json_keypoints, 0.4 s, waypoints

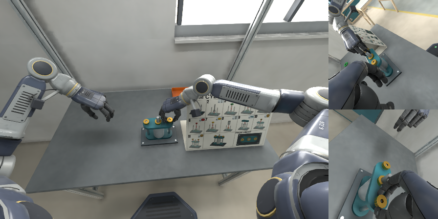R 457 -64 152, 0 0 -100, 20 98 0, 22, tips 15 29 124, 24 66 125, 6 66 125, -10 42 56, -22 42 51. L 449 229 215, 0 0 -100, 17 99 0, 40, tips 15 -20 124, 24 -74 126, 6 -74 125, -10 -40 66, -21 -39 60. Base. Head -5 50. Camera 112 -6 644, 64 -6 -77, -9 -100 0
{"right": {"points": [457.3, -64.4, 271.6, 453.1, -84.8, 151.5, 461.2, -43.8, 151.6], "thumb": [15.1, 28.9, 123.9], "index": [24.1, 65.8, 125.5], "middle": [6.1, 65.5, 124.7], "ring": [-9.8, 42.3, 56.2], "little": [-21.8, 41.7, 51.3]}, "left": {"points": [448.5, 228.5, 335.5, 453.5, 258.0, 215.5, 443.5, 199.3, 215.5], "thumb": [15.3, -19.7, 124.4], "index": [23.5, -74.3, 125.7], "middle": [6.1, -74.1, 125.4], "ring": [-9.7, -40.0, 66.0], "little": [-21.4, -38.9, 59.6]}, "base": [0.0, 0.0, 0.000], "head": [-0.086, 0.872]}

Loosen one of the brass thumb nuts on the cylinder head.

{"right": {"points": [456.4, -64.1, 272.1, 451.3, -90.3, 152.1, 460.9, -37.7, 152.1], "thumb": [14.9, 22.2, 124.0], "index": [24.0, 70.5, 125.4], "middle": [6.1, 72.5, 124.8], "ring": [-9.8, 40.6, 60.2], "little": [-21.8, 41.7, 53.3]}, "left": {"points": [447.8, 228.9, 335.5, 452.8, 258.3, 215.5, 442.9, 199.6, 215.5], "thumb": [15.4, -19.6, 124.4], "index": [23.5, -74.5, 125.7], "middle": [6.1, -74.0, 125.6], "ring": [-9.7, -40.1, 66.6], "little": [-21.1, -38.8, 59.0]}, "base": [0.0, 0.1, 0.000]}
